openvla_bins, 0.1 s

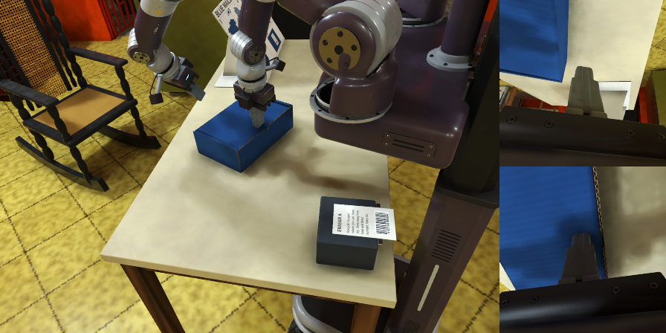R 23 -122 966, 12 63 77, 78 42 -47, 0. L -142 -202 1006, 46 34 82, -76 -34 56, 0. Base. Camera 634, -11 -75 -66

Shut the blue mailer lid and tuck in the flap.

129 119 123 128 128 128 54 128 128 128 128 128 128 0 128 128 128
